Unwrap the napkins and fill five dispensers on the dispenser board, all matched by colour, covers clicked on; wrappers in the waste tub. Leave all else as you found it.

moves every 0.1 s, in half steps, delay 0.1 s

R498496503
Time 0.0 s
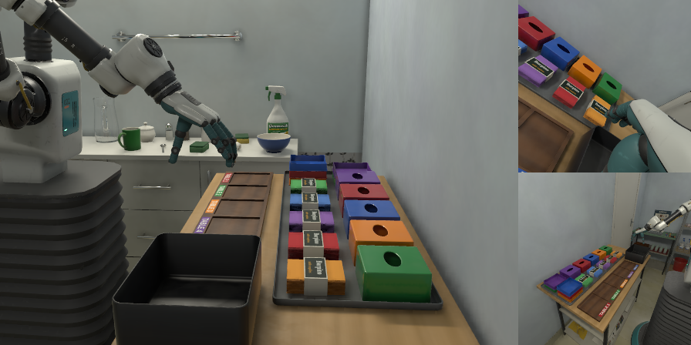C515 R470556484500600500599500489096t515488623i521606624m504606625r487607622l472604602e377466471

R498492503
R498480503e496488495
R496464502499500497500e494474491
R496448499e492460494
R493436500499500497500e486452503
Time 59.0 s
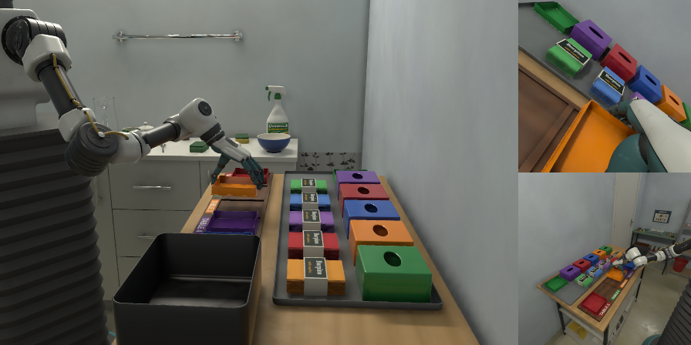C515 R484597575500600500600500491096t516480618i521611622m504609623r487609621l472602603e404558518

R510544507511496495500
R507554504509498497500
R503546502
R501526503501500498500t497507502i500492503r501494502
R499508502
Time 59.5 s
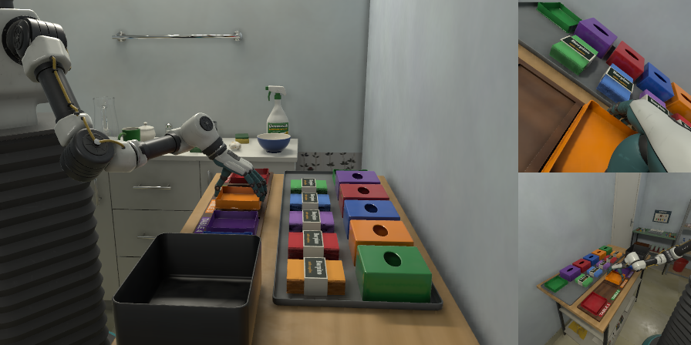C515 R486607576502600505600498493096t516480618i521611622m504609623r487608621l472602603e400563520

hold
hold
R499500502t497507502r500492502
R499504502498500499500
R499508502
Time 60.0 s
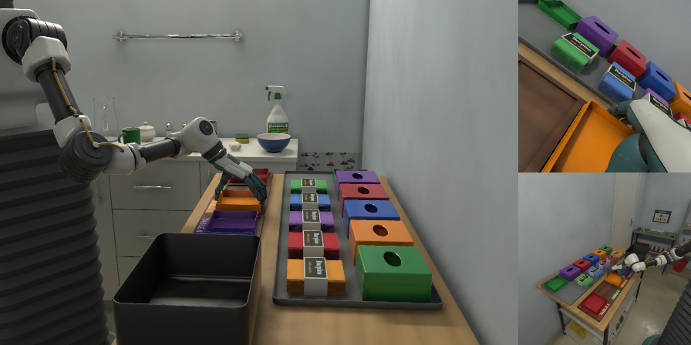C515 R486609576503600505600498493096t515480619i521612622m504609623r487609621l472602603e399564521

R497508501
R497506501
R499504502
hold
hold
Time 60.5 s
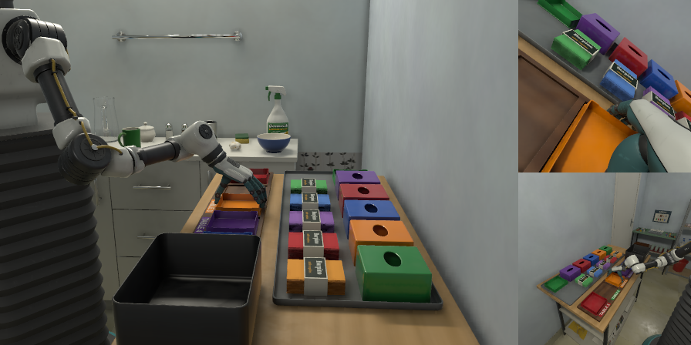C515 R486611576503600505600497493096t515480619i521611622m504609623r487608621l472602603e398565522

hold
hold
hold
R498498499
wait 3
Rt500504502i500496502m500499501r500497501
Rt500499500i500499500m500500501r500500501
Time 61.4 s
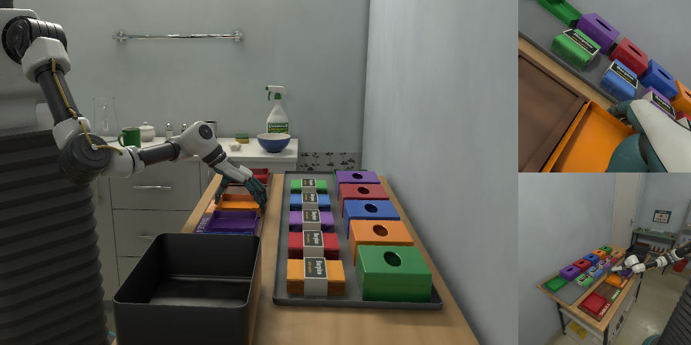C515 R486612576503600505600497493096t515480619i521612622m504609623r487608621l472602603e398565522

Rt500498499i500502499m500502499r500502499l500502499
R499500502t503496498i500506497m500504497r500504497l500505497
Rt503493495i500512492m500511492r500511492l500512492
Rt500491493i500512490m500511493r501508494
Rt497495496r500508494l500507494
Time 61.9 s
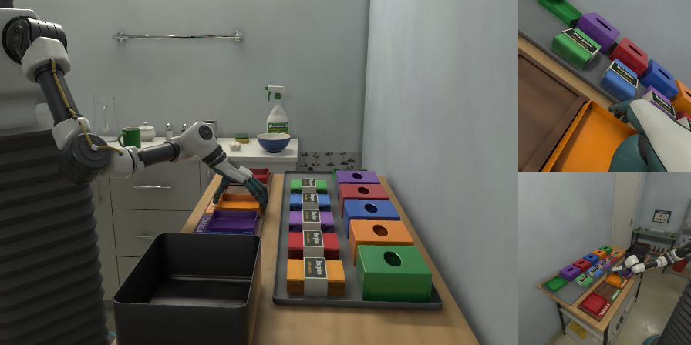C515 R486612576503600505600497493096t518473615i521620618m504617619r487616616l472610598e398565522

Rt497500499i500503496m500503498r500505496l500506494
Ri500498500l500505495
Ri500497502
R499482502l500501499
R501456503
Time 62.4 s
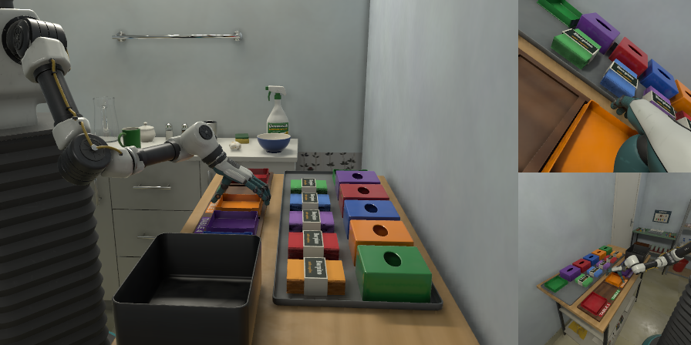C515 R486612576503600505600497493096t515471613i521623613m504622615r487623611l471618591e398565522

R515436510
R536436522
R561448534497500501500
R583466546496502502500
R591480551496502502500
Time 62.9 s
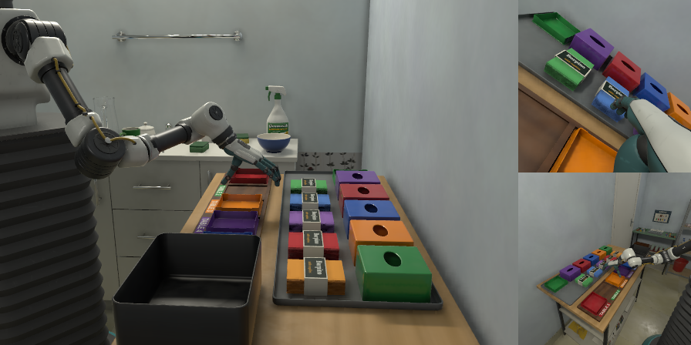C515 R495598580503600504600497493096t515471613i521622614m504622615r487623611l471618591e406563526

R594486553496500502500
R591486551
R591484551497500501500
R579484543496500499500
R565486536
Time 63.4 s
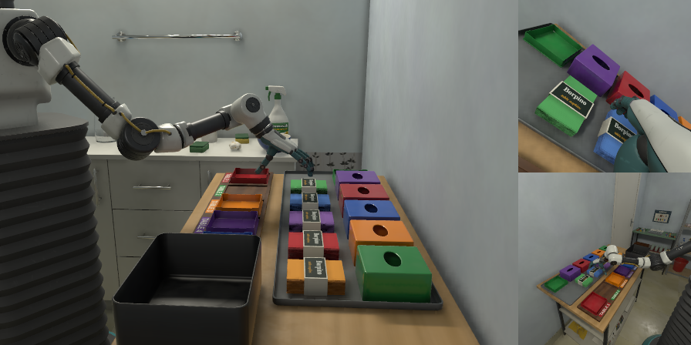C515 R519595593500600501600501492096t515471613i521622614m504622615r487623611l471618591e420561559

R540490522498500499500
R518494509
hold
hold
hold
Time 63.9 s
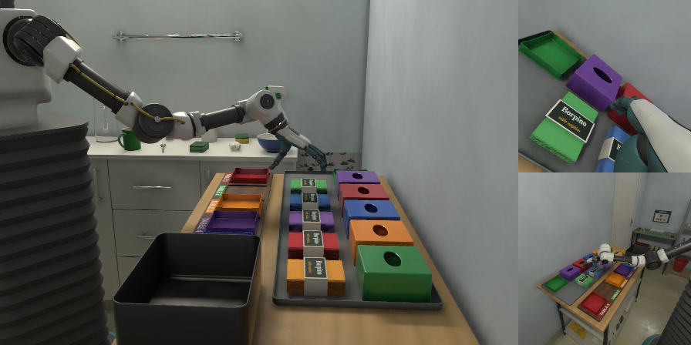C515 R527594597500600500600501493096t515471613i521622614m504622615r487623611l471618591e427554571

hold
hold
R496496499
R494494498
hold
hold
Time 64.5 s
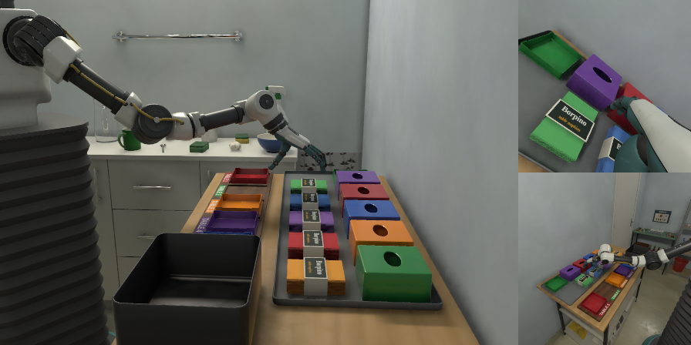C515 R527594597500600500600500493096t515471613i521622614m504622615r487623611l471618591e427554571

hold
B502500500
R497496501 B506500500
B513500500
B521499500
B528499500
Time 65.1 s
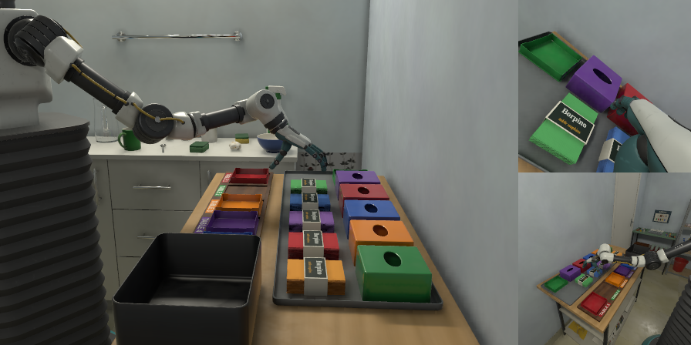C515 R528594598500600501600500493096t515471613i521622614m504622615r487623611l471618591e428554573

B534499500
B538499500
B542498499
B546498499
B549498500
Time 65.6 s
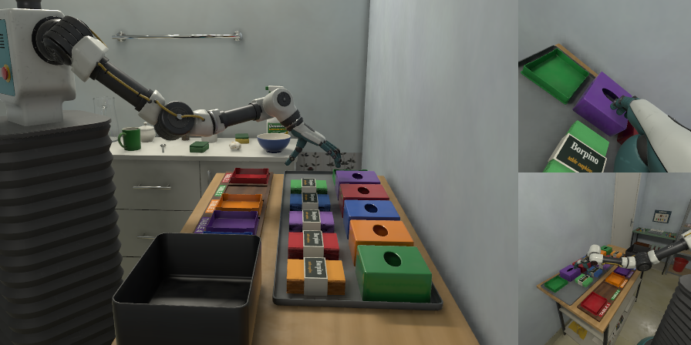C515 R541594610500600500600500493096t515471613i521622614m504622615r487623611l471618591e441554585

B550499500
B550499500
B549499500
B547498500
B543498500
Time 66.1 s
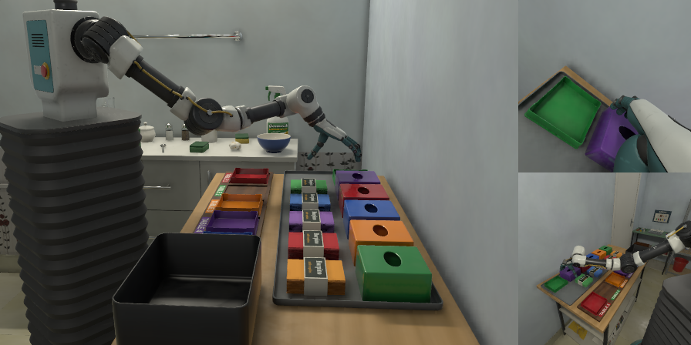C515 R560594628500600500600500492096t515471613i521622614m504622615r487623611l471618591e460554602

B538498500
B534499500
B529499500
B521500500
B514500500
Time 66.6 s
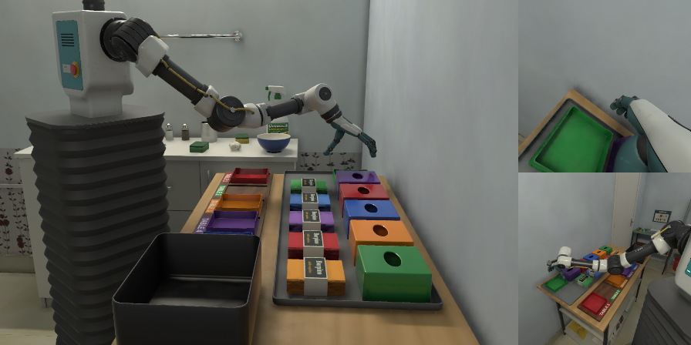C515 R574594641500600500600500492096t515471613i521622614m504622615r487623611l471618591e474554615

B507500500
hold
hold
R492526497t500499500i500501499m500502499r500502499l500501499
R490556501
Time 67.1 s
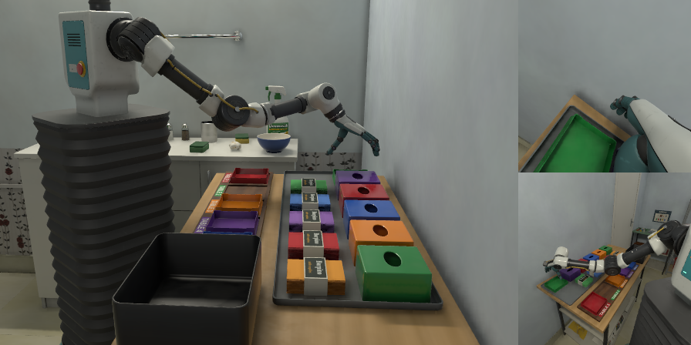C515 R577594643500600500600500492096t515471613i521622614m504622615r487623611l471618591e476554617

R490570501t500499499m500501499l500501499
R494558501
R494550498m500500499
R494540498l500501500
R496522499
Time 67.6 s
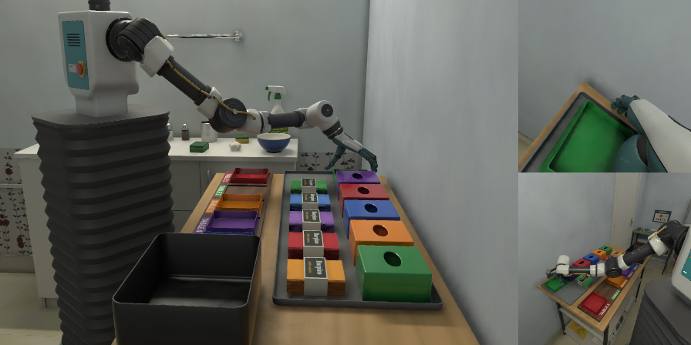C515 R575609643500600500600500492096t515470612i521623613m504624614r487625610l471619590e474557619

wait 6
R498494499
hold
hold
hold
Rt500506504i500488508m500489508r500487509l501490509
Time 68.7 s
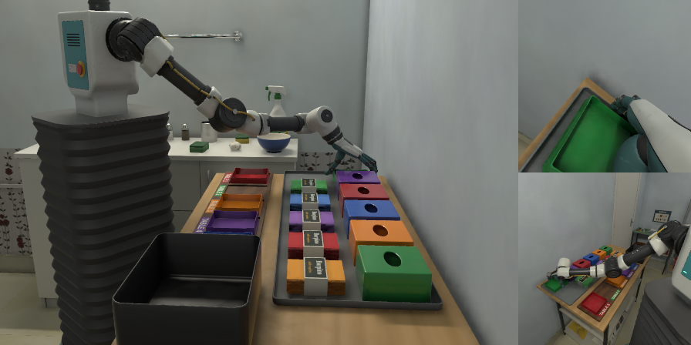C515 R576612643500600500600500492096t515470612i521623613m504624613r487625610l471620589e474556620

Rt500511507
Ri500488508m500488508r500487508l501489509
Rt500507504i500504498m500488506r500488505l500490507
Rt500501502i499500500m500501500r500497502l500496502
Rt499498498i500497501m500502498r501500500
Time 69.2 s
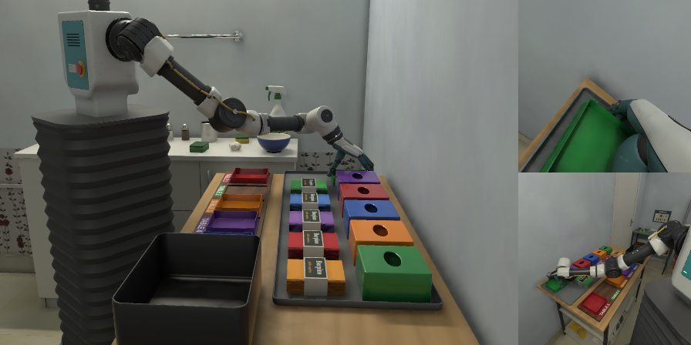C515 R576612643500600500600500492096t516478618i521615619m504610624r487609620l472605602e474556620

Rt499504500i500492503m500501498r501499500
Rt500506501i500493503m500498500r500497501
R497478501t500507503i500493503m500495502r500498501l499502499
R497450501t500508503i500492503m500495502r500498501l499501500
R496422499t499508503i500490504m500495502r500497501l499500500
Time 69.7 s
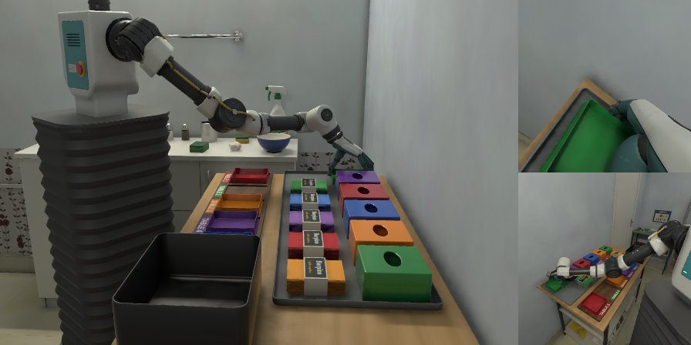C515 R576610643500600500600500492096t516480619i521611621m504610622r488610620l472604603e474557620

R490408501r500496501
R469416499t498507502
R439440498
R408468496
R390484496
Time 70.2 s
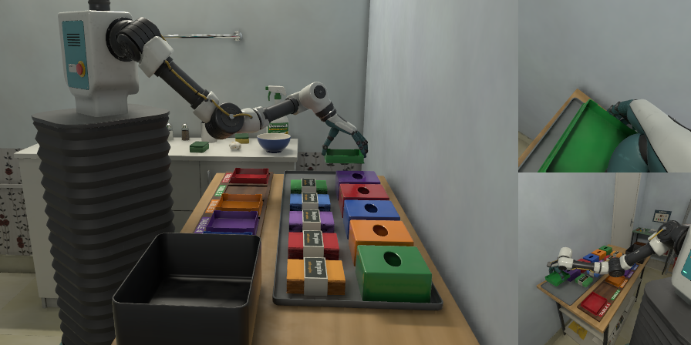C515 R567592643500600500600500492096t516481619i521611622m504610623r487609620l472603603e472560612

R382494496500502500500
R381498495t497507501r501497501
R384498497
R384498497
R381500498
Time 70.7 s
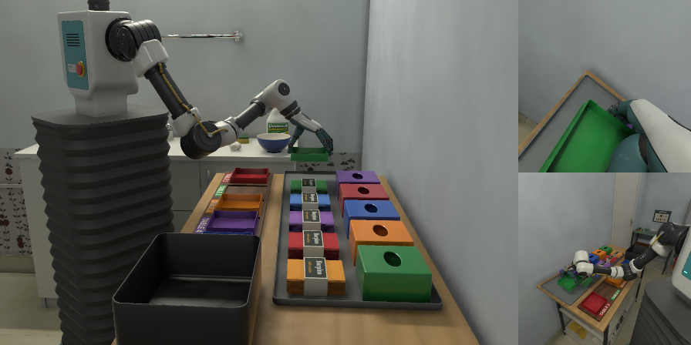C515 R538591642501600500600499491096t516481619i521611622m504610623r488610620l472603603e456571597

R382500496
R384500497
R383500499
R392498500
R412498499
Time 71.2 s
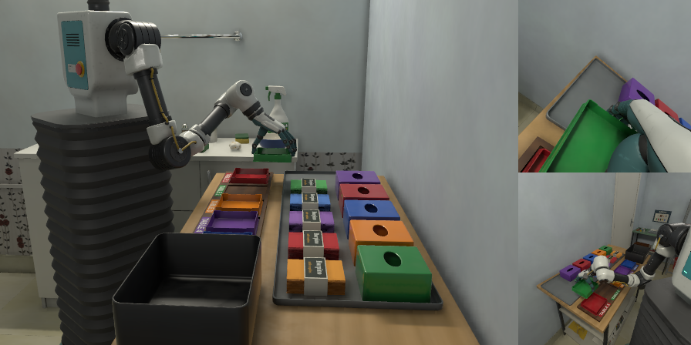C515 R508591641501600501600499492096t515481619i521611622m504610623r488610620l472603603e433580595

R441500499m501496501r500495501
R471500500499500502500
hold
Ri499490503r500497501
hold
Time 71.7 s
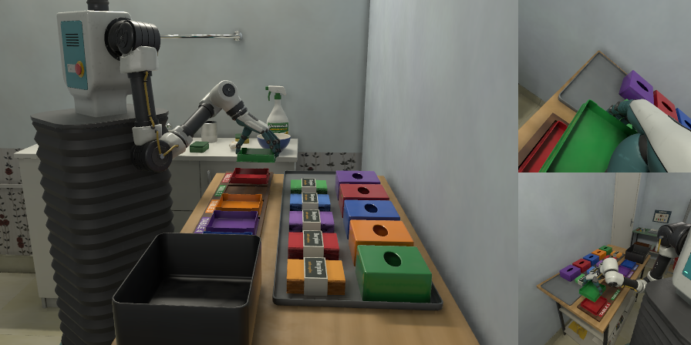C515 R498591641500600500600500491096t515481619i521611622m504610623r488609620l472603603e419583599

R498498503
hold
B495498500
B486493500
B474487500
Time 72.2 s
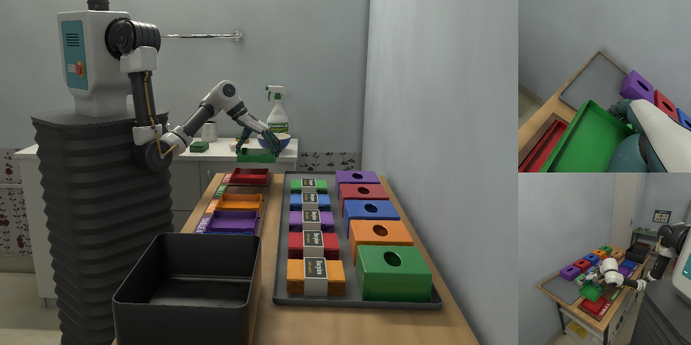C515 R498592640500600500600500491096t515481619i521611622m504610623r488609620l472603603e419583599

B465482499
B459480499
B458479499
Rr501496501 B461481500
B469484500
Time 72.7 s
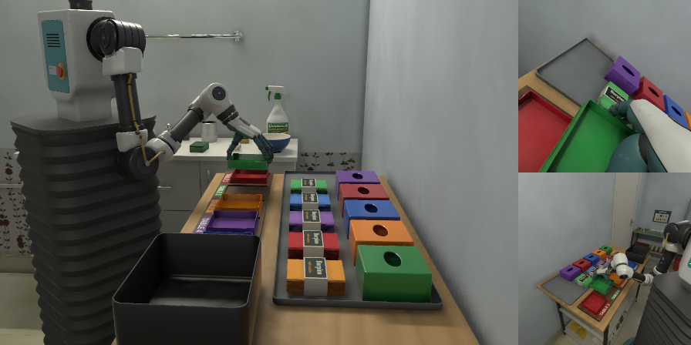C515 R491591619500600500600500491096t515481619i521611622m504610623r488609620l472603603e413583580

B479490500
B491495499
hold
hold
hold
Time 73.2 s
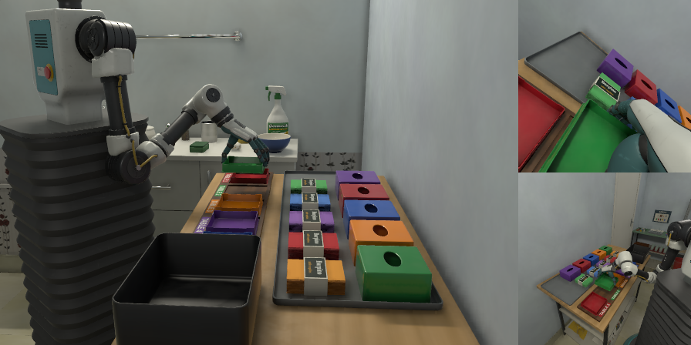C515 R489592612500600500600500491096t515481619i521611622m504610623r488609620l472603603e409583572

hold
hold
hold
hold
hold
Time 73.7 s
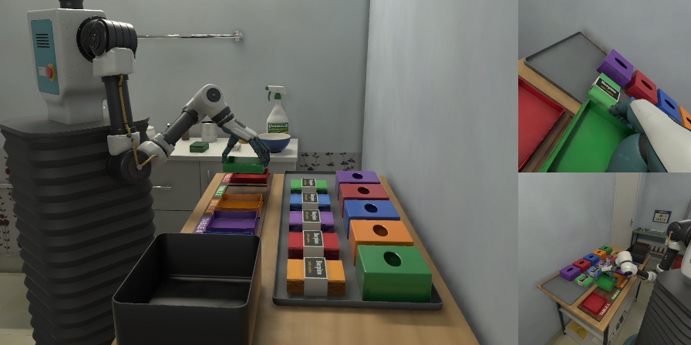C515 R489591611500600500600500491096t515481619i521611622m504610623r488609620l472603603e410583570

hold
hold
R498532499504500501500t497506502m500497501r500495502
R499566494508498498500
R497582493508498498500
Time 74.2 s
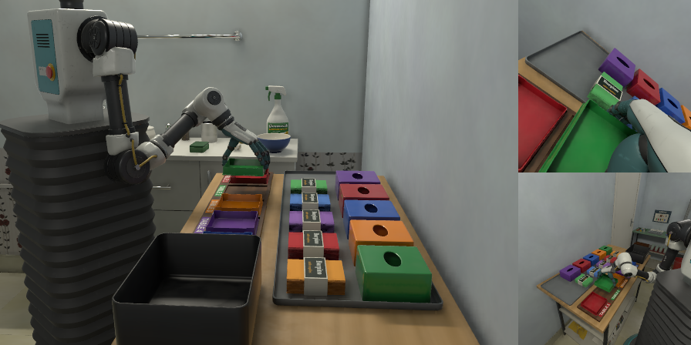C515 R489596612500600502600500491096t515480619i521610622m504610623r488609620l472603603e409582569

R499570497
R499540502503500499500t498507502i500492503m500497500r500494502
R498512503
hold
R499498502
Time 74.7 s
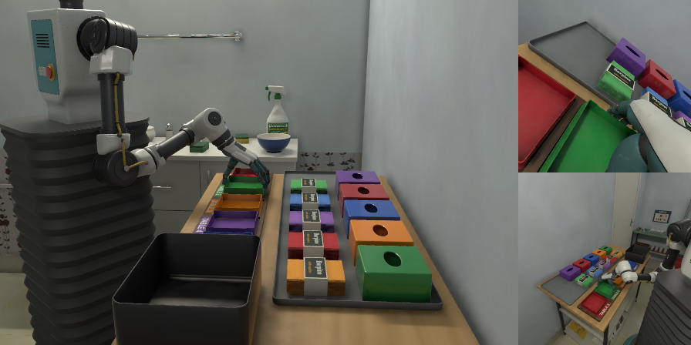C515 R489608611501600506600500492096t515480619i521611622m504610623r488609621l472603603e403581561

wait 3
R501500503
hold
hold
Rt499507502r501493502
hold
R500498500
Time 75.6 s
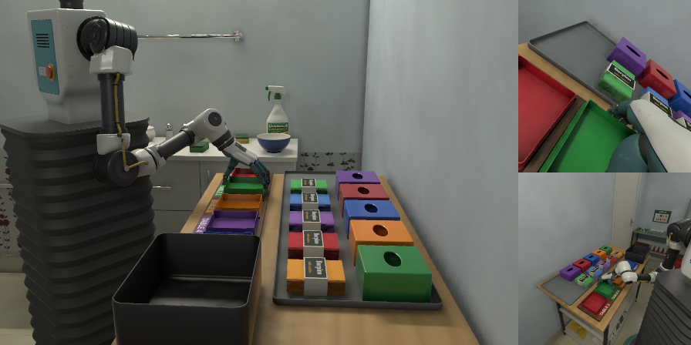C515 R489609611501600506600500492096t515480619i521611622m504610623r488609621l472603603e403581561

R500500500497500498500
R498504499
R499508502
R499508502
R499506502
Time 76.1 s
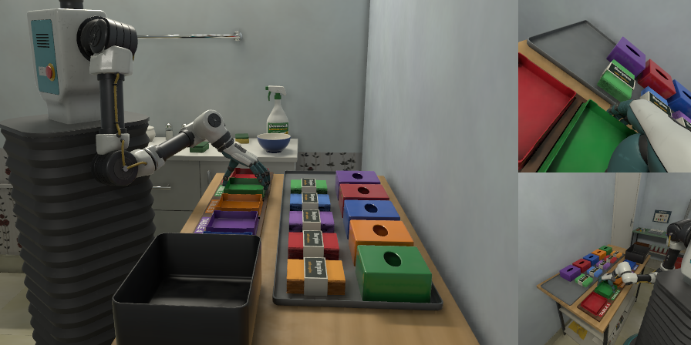C515 R489610610502600504600499492096t516480619i521611622m504609623r488609621l472603603e403581561

hold
R499500502
hold
hold
hold
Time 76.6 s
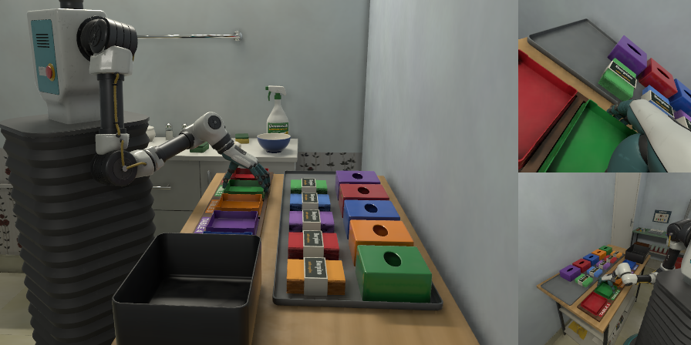C515 R489611610502600504600499492096t516480619i521611622m504610623r488609621l472603603e402581561

Rt499504501i500496501m500499500r500497501
Rt501500500i500499500m500499500r500500501
Rt500498499i500502499m500502499r500502499l500502498
Rt502496498i500504498m500504498r500504497l500505497
Rt503492495i500512492m500508494r500511492l500512491
Rt498491494i500511492m500511493r500508494
Rt494496497i500507495r500508494l501506495
Rt497500499i500501499r500505496
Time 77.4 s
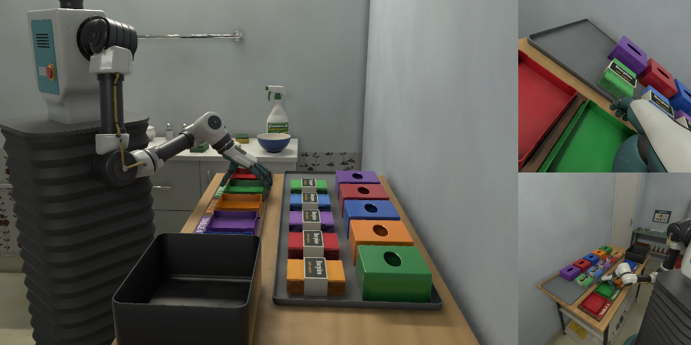C515 R489611610502600504600499492096t517470613i521622614m504620617r488619614l472612597e402581561

R499480502l499504496
R502450501500498500500l499504496
R511436502500488500500
R522448503498474499500
R531468501498464499500l499503497
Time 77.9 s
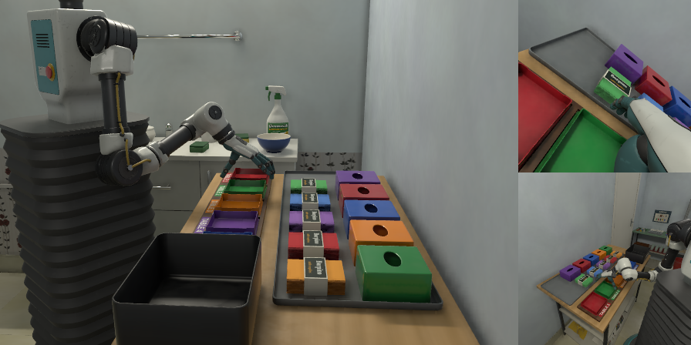C515 R490602610502600504600499497096t515472613i521622614m504622615r488623611l472616593e406581560

R535484502498460499500
R533494501500460500500
R532498502500458500500
R532498502498458499500
R534498503498460499500
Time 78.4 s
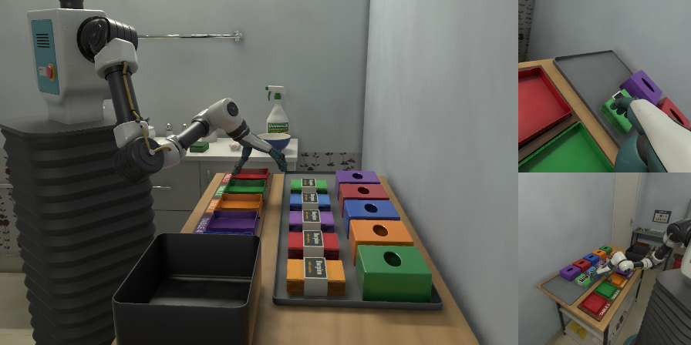C515 R499600610501600504594498533096t515472613i521622614m504622615r488623611l472617593e424571541

R534498503500460500500
R534496503500460500500
R535496502498460499500
R535498502498460499500
R535498502500460500500
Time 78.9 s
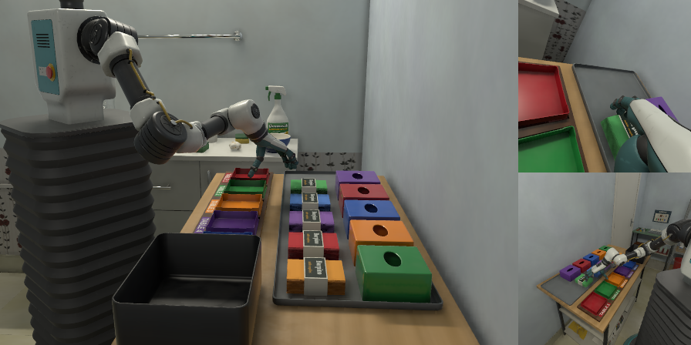C515 R508600610500600502576499565096t515472613i521622614m504622615r488623611l472617593e441554528

R535496502500458500500
R534496503500460500500
R532498502498460499500
R533498501498460499500
R533496501498458499500
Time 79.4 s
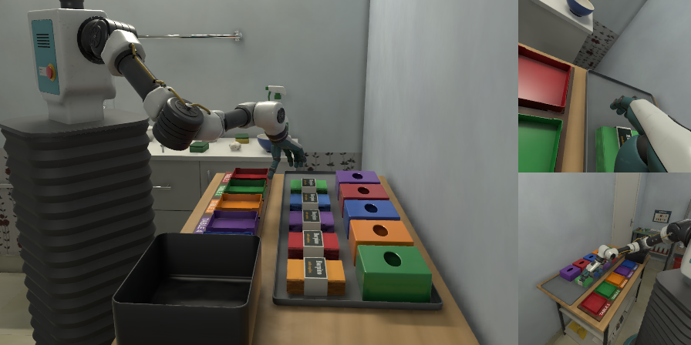C515 R517600610500600501548500588096t515472613i521622614m504622615r488623611l472617593e451546529

R535496502500458500500
R532498502500458500500
R529498503498462499500
R522496503498470499500
R515496503498480499500
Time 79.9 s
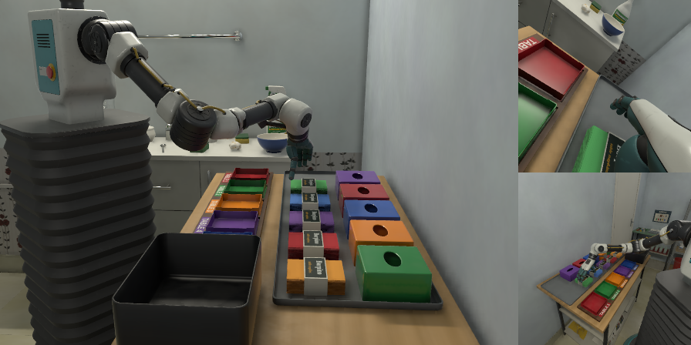C515 R526600610500600500514500599096t515472613i521622614m504622615r488623611l472617593e458549540

R506496499500490500500
R498498499
hold
hold
hold
hold
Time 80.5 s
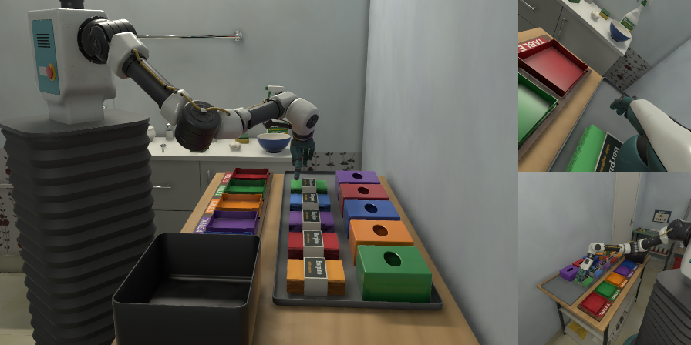C515 R528600610499600500508500600096t515472613i521622614m504622615r488623611l472617593e460550544

R497496501
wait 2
Ri500499500
Rt500503503i501495504m501498502r500491504l499501499
Rt503508506i502490507m501493505r500456505l501480511
Rt500514508i502492507m502487508r501425481l504443509
Rt502513507i502489506m502486508r502432456l507426481
Ri501492504r502463452l506447458
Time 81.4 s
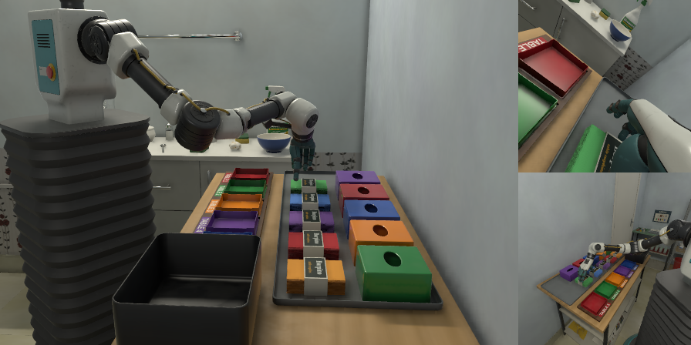C515 R528600610499600500508500600096t516481620i523614621m506613622r488560606l474576606e460550544

Rt500504502r501491472l503479462
Rr501499491l501497483
Rt498501500l501500493
R497506501499500497500r500500499
R499526502r500500499l500501497
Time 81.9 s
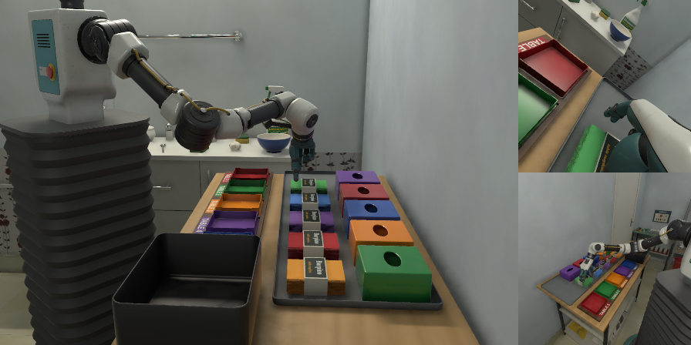C515 R528600610500600500508500600096t515487623i524606624m507606625r490540567l479539562e460550544

R499540502
R499544502
R497532501
hold
hold
